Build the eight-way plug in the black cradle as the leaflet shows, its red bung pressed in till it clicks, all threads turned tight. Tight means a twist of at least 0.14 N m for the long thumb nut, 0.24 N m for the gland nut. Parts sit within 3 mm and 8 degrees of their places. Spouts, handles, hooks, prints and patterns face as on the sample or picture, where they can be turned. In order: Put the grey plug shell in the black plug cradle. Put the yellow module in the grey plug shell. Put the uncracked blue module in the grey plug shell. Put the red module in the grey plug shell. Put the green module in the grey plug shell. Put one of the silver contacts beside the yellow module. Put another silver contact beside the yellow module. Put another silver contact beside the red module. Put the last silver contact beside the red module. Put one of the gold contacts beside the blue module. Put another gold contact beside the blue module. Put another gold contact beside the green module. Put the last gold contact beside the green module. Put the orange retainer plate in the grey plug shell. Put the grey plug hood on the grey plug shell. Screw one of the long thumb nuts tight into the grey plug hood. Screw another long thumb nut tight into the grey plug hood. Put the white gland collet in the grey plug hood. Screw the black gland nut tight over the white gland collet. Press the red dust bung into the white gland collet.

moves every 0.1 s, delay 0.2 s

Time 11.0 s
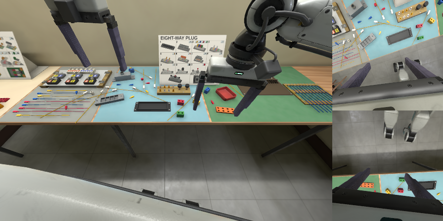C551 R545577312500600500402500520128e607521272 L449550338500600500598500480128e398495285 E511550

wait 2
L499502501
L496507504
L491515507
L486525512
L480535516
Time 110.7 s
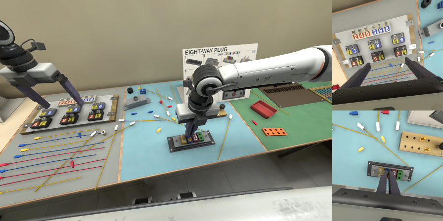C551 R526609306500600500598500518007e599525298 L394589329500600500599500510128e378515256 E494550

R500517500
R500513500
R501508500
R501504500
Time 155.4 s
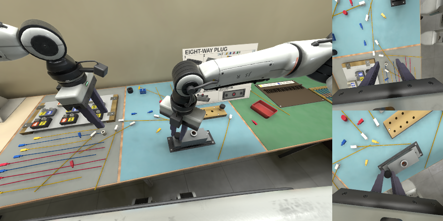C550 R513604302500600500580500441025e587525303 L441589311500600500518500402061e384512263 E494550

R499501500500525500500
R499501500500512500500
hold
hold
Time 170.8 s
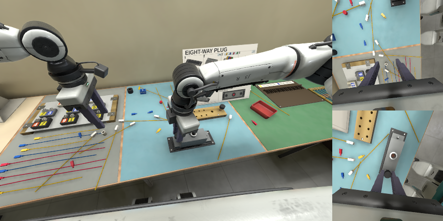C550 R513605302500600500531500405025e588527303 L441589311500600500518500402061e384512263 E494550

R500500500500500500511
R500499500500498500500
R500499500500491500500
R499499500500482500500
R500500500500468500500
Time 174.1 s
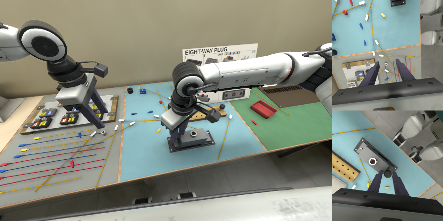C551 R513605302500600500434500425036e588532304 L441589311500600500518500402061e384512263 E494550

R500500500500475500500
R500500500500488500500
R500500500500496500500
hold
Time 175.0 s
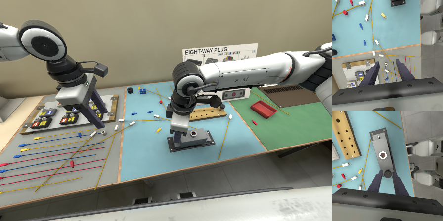C551 R513605302500600500479500402036e588532304 L441589311500600500518500402061e384512263 E494550

R500501500500532500500
R500501500500545500500
R500501500500551500500
R500501500500552500500e498497500
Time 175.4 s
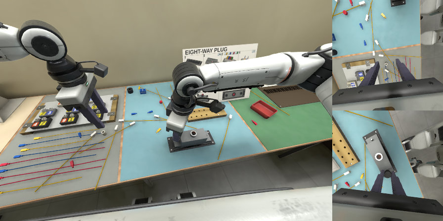C550 R513605302500600500452500412025e588532304 L441589311500600500518500402061e384512263 E494550

R500501500500552500500
R500501500500551500500
R500501500500551500500
R500501500500552500500
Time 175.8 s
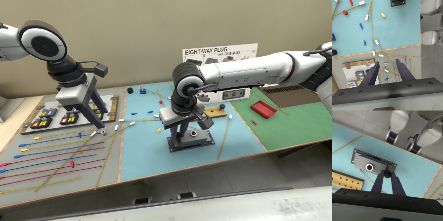C550 R513605302500600500404500471025e588531304 L441589311500600500518500402061e384512263 E494550

R500501500500552500500e498497500
R500501500500552500500
R500501500500552500500
R500501500500552500500
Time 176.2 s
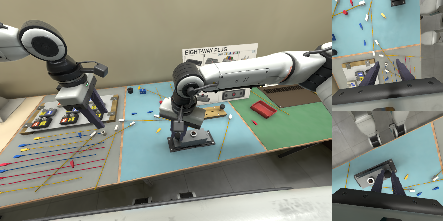C550 R513605302500600500411500546025e588531304 L441589311500600500518500402061e384512263 E494550

R500501500500552500500
R500501500500551500500e499496500
R500501500500551500500
R500501500500552500500
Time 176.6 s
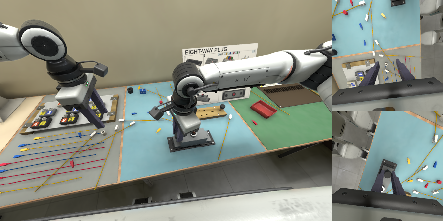C550 R513605302500600500470500595025e588531304 L441589311500600500518500402061e384512263 E494550

R500501500500552500500
R500501500500552500500
R500501500500552500500e499498500
R500501500500552500500
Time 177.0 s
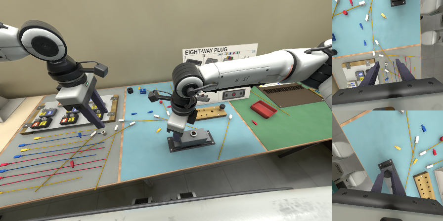C550 R513605302500600500545500589025e588530304 L441589311500600500518500402061e384512263 E494550

R500501500500552500500
R500501500500552500500
R500501500500551500500e499497500
R500501500500551500500
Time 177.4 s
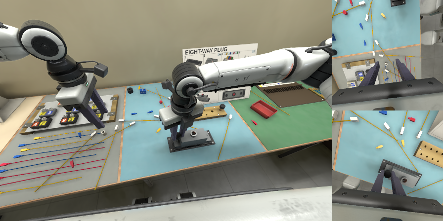C550 R513605302500600500595500531025e588529304 L441589311500600500518500402061e384512263 E494550

R500501500500552500500
R500501500500552500500
R500501500500552500500e499497500
R500501500500550500500
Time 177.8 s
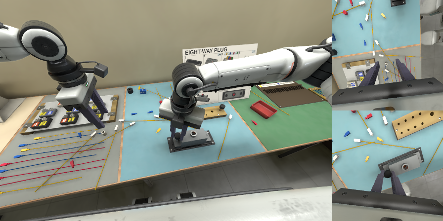C550 R513605302500600500590500456025e588528304 L441589311500600500518500402061e384512263 E494550

R500501500500538500500
R500501500500525500500
R500501500500512500500
hold
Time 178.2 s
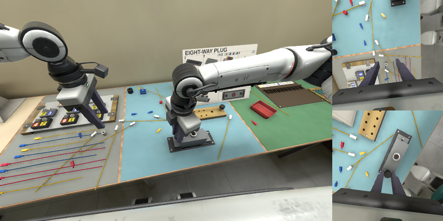C550 R513606302500600500540500409025e588528304 L441589311500600500518500402061e384512263 E494550

hold
R500500500500500500511
R500499500500499500500
R500499500500492500500
R500499500500482500500
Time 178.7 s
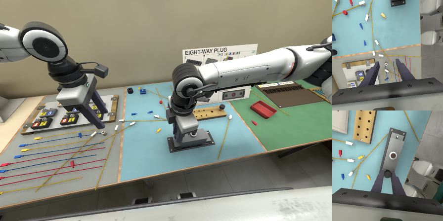C551 R513606302500600500530500405025e588528303 L441589311500600500518500402061e384512263 E494550

R500500500500467500500
R500500500500455500500
R500500500500449500500e499500500
R500500500500448500500
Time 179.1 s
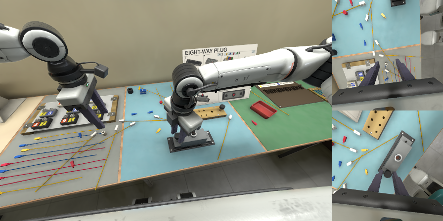C550 R513606302500600500562500422036e588528304 L441589311500600500518500402061e384512263 E494550

R500500500500448500500
R500500500500448500500
R500500500500448500500
R500500500500449500500e500499500
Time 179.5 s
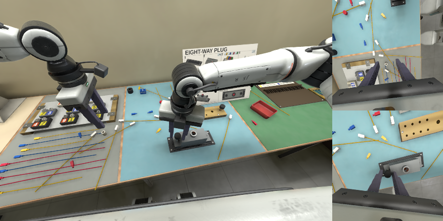C551 R513605301500600500599500488036e588529304 L441589311500600500518500402061e384512263 E494550

R500500500500449501500
R500500500500448501500
R500500500500448500500
R500500500500448500500
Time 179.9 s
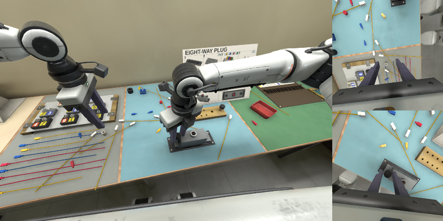C550 R513605302500600500579500561036e588529304 L441589311500600500518500402061e384512263 E494550

R500500500500448500500
R500500500500448500500
R500500500500448500500e498499500
R500500500500449500500
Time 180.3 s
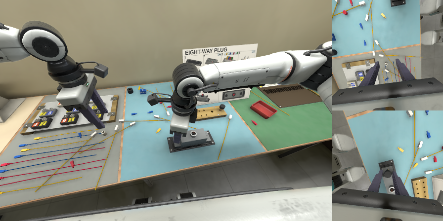C551 R513605302500600500512500599036e588531304 L441589311500600500518500402061e384512263 E494550

R500500500500449500500
R500500500500448500500
R500500500500448500500
R500500500500448500500e499499500
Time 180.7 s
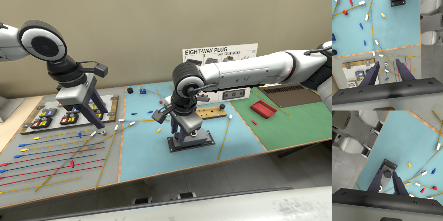C550 R513605302500600500439500579036e588531304 L441589311500600500518500402061e384512263 E494550

R500500500500448500500
R500500500500448500500
R500500500500448500500
R500500500500449500500
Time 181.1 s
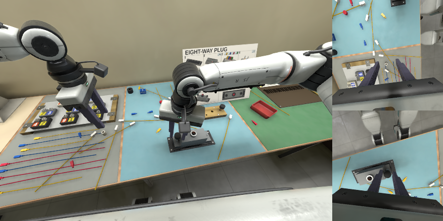C550 R513605302500600500401500513036e588531304 L441589311500600500518500402061e384512263 E494550

R500500500500449500500
R500500500500448500500e499498500
R500500500500448500500
R500500500500450500500
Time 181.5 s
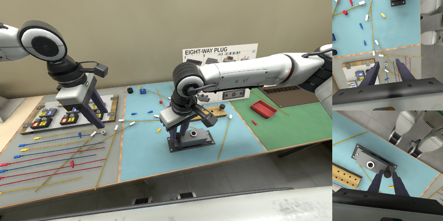C550 R513605301500600500420499440036e588532304 L441589311500600500518500402061e384512263 E494550

R500500500500462500500
R500500500501476500500
R500500500501488500500
hold
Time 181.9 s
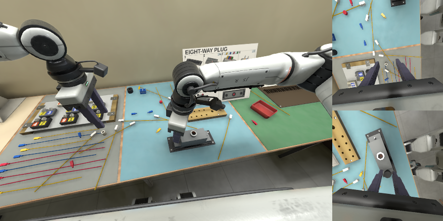C551 R513605302500600500472500404036e588532304 L441589311500600500518500402061e384512263 E494550

hold
R500500500500501500464
R500501500500502500500
R500501500500509500500
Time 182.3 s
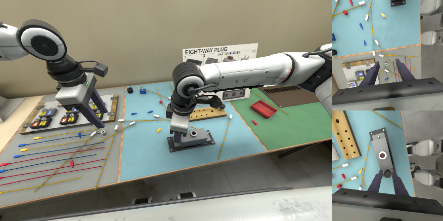C551 R513605302500600500478500402036e588532304 L441589311500600500518500402061e384512263 E494550

R500501500500518500500
R500501500500532500500
R500501500500545500500e500496500
R500501500500550500500
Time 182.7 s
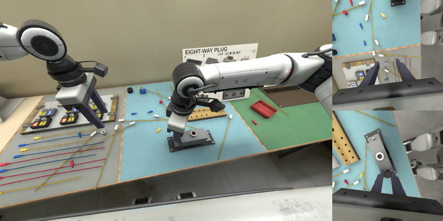C550 R513605302500600500459500409025e588532304 L441589311500600500518500402061e384512263 E494550

R500501500500551500500
R500501500500552500500
R500501500500552500500
R500501500500552500500
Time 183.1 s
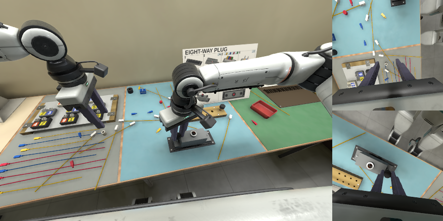C550 R513605302500600500408500461025e588532304 L441589311500600500518500402061e384512263 E494550

R500501500500552500500e500497500
R500501500500551500500
R500501500500551500500
R500501500500552500500
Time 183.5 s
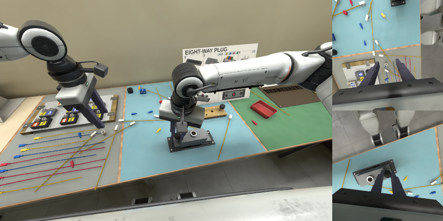C550 R513605302500600500407500537025e588531304 L441589311500600500518500402061e384512263 E494550

R500501500500552500500
R500501500500552500500e500498500
R500501500500552500500
R500501500500551500500
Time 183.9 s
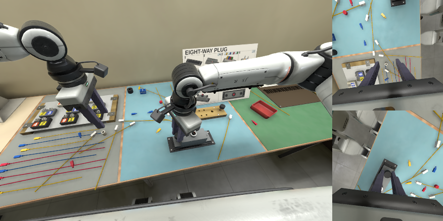C550 R513605302500600500460500592025e588531304 L441589311500600500518500402061e384512263 E494550

R500501500500551500500
R500501500500552500500e500498500
R500501500500552500500
R500501500500552500500
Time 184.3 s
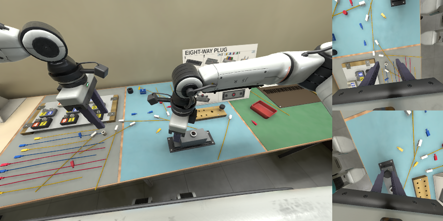C550 R513606302500600500536500593025e588531304 L441589311500600500518500402061e384512263 E494550

R500501500500552500500
R500501500500551500500e500496499
R500501500500551500500
R500501500500552500500
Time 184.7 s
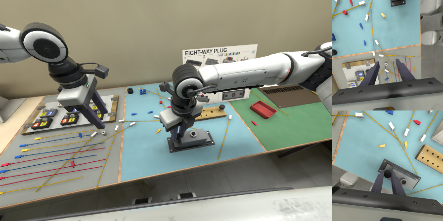C550 R513606302500600500591500541025e588531304 L441590311500600500518500402061e384512263 E494550

R500501500500552500500
R500501500500552500500
R500501500500552500500
R500501500500551499500
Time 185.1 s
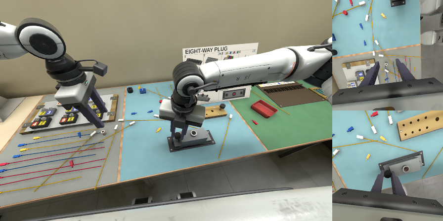C550 R513605302500600500594500465025e588528303 L441588311500600500518500402061e384511263 E494550

R500501500500549499500e497496501
R500501500500538500500
R500501500500525500500
R500501500500513500500
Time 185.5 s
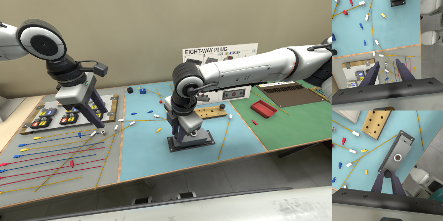C550 R513606302500600500547500411025e588528303 L441589311500600500518500402061e384512263 E494550

R500501500500505500500
hold
hold
R500501500500501500513
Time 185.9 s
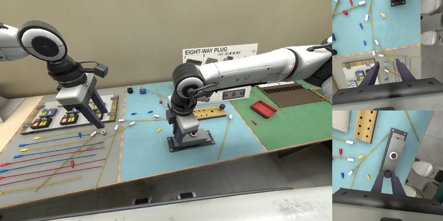C550 R513606302500600500532500405025e588528303 L441589311500600500518500402061e384512263 E494550

hold
hold
hold
R500499500
R500497500
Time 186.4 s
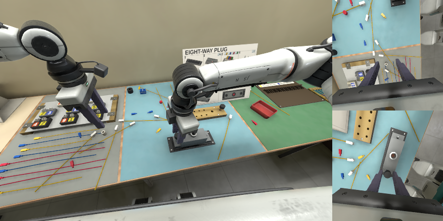C551 R513606302500600500531500405038e588528303 L441589311500600500518500402061e384512263 E494550

R501490500500499500500
R502480501500496500500
R507475505500492500500
R515476511500487500500
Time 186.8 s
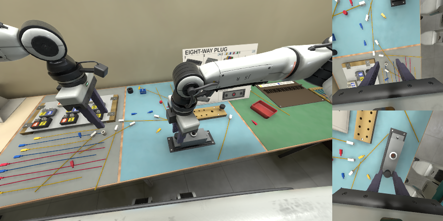C551 R513604302500600500532500405038e588527303 L441589311500600500518500402061e384512263 E494550

R525483518500483500500
R534493525500481499500
R540501530500481499500
R543504531500481500500
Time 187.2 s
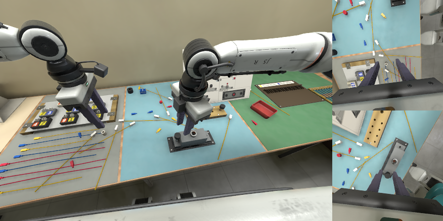C550 R520594306500600500548500413038e595524300 L441589311500600500518500402061e384512263 E494550

R543504531500481500500
R543504531500481500500
R543505531500480499500e519503485
R543504531501480499500
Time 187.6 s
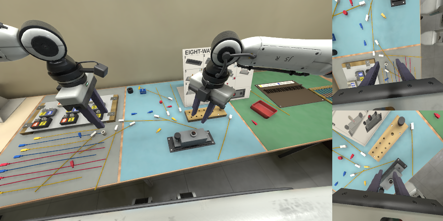C550 R538595319499600500571500430038e608527293 L441589311500600500518500402061e384512263 E494550

R543503532501480500500
R543504532501481500500
R542506530501481499500
R539509528500480499500
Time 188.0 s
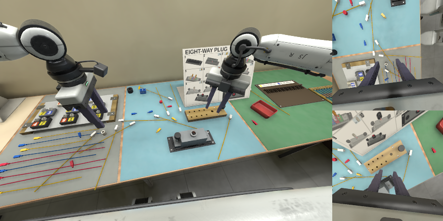C550 R557597333499600500589500454038e616529286 L441589311500600500518500402061e384512263 E494550

R531515523500481499500
R521524516501484500500
R512526509501488500500
R505522503501493499500
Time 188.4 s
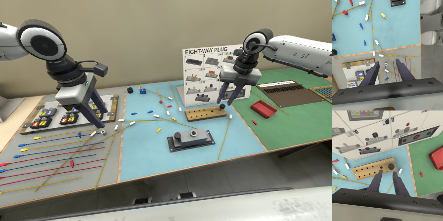C551 R573601345500600499598500480038e617532285 L441589311500600500518500402061e384512263 E494550

R500515501
R499508500
R500503500
R500501500
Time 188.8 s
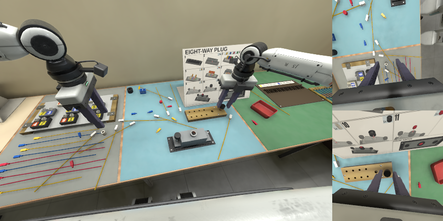C551 R576610347500600500600500492038e617536285 L441589311500600500518500402061e384512263 E494550

hold
hold
hold
R500500500500500500462
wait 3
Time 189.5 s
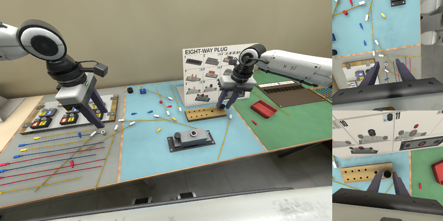C551 R576611347501600500600499492038e617536285 L441589311500600500518500402061e384512263 E494550

hold
hold
R500499500
R500497500
R499489499500499501500
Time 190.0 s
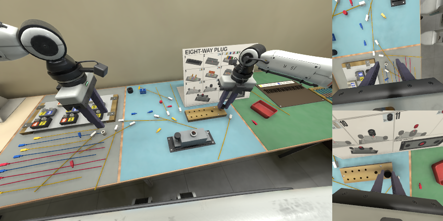C551 R576611347500600500600500492025e617536285 L441589311500600500518500402061e384512263 E494550

R499478498500497500500e502489497
R494471492500494500500
R486468481499489500500
R478472470499486500500
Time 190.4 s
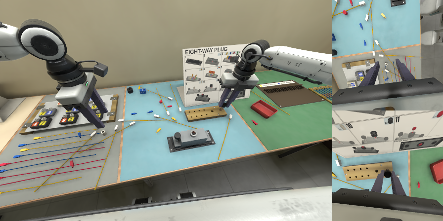C551 R576606347500600500600500494025e618533285 L441588311500600500518500402061e384511263 E494550

R471480462499485500500
R468486458500485500500
R468489456499485500500
R468490455499486501500
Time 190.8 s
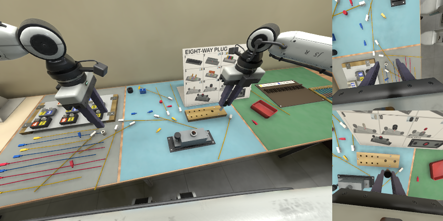C550 R567594335500600500599500513025e620529282 L441588311500600500518500402061e384511263 E494550

R467493456499485501500e497494503
R471502462499485500500e495495506
R478515472499486500500
R486523482499489501500
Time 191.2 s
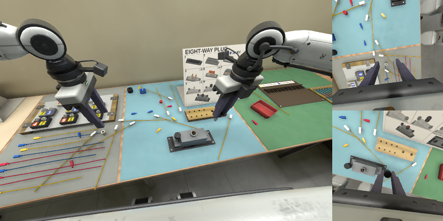C551 R553590316500600501594499535025e620528282 L441588311500600500518500402061e384512263 E494550

R494524492499494501500
R499518498
R500511500
R500506500
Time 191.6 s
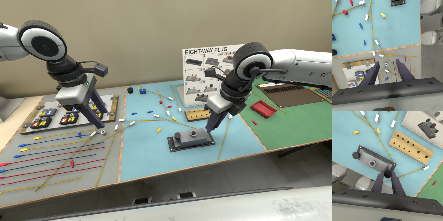C551 R547599307500600500587500550025e618530284 L441589311500600500518500402061e384512263 E494550

hold
hold
hold
R500500501
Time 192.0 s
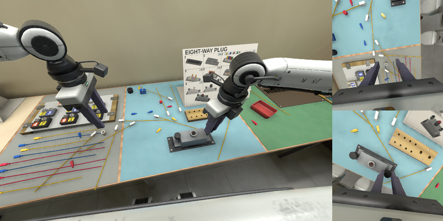C551 R547602307500600500587500550025e618531284 L441589311500600500518500402061e384512263 E494550

hold
R500502500
R500503500
R500505500
R500506500
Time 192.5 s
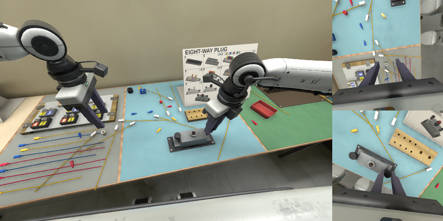C551 R547603308500600500587500550025e618532284 L441589311500600500518500402061e384512263 E494550

R500505500
hold
hold
R500501500499508500500
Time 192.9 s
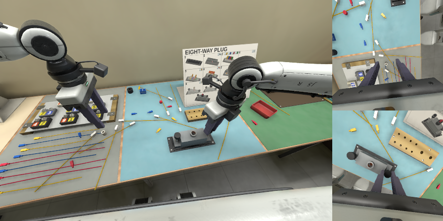C550 R547604308500600500587500550025e618532284 L441589311500600500518500402061e384512263 E494550

R500501500499518500500
R500501500499531500500
R500501500499542500500e501499500
R500501500500548500500
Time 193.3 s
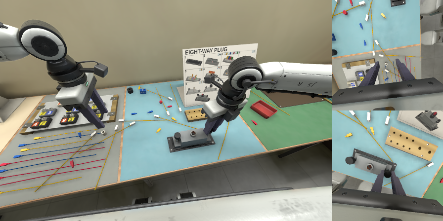C550 R547604308500600500594500533025e618533284 L441589311500600500518500402061e384512263 E494550

R500501500500549500500
R500501500499548501500e500498499
R500501500500548501500
R500501500500548500500
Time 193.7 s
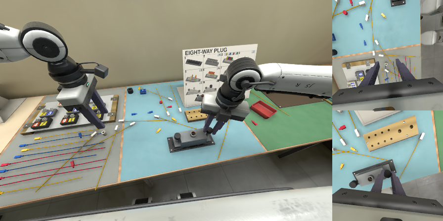C550 R547605308501600500593500463025e618533284 L441589311500600500518500402061e384512263 E494550

R501501500500548501500
R501501500500548501500
R500501500500547500500
R500501500500537500500e500497500
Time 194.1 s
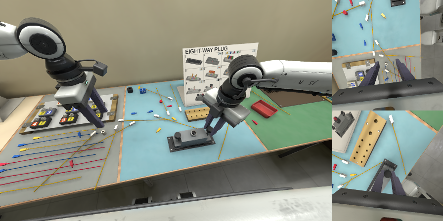C550 R547604308500600500546500411025e618531284 L441588311500600500518500402061e384511263 E494550

R500501500500524500500
R501501500500512500500
hold
hold
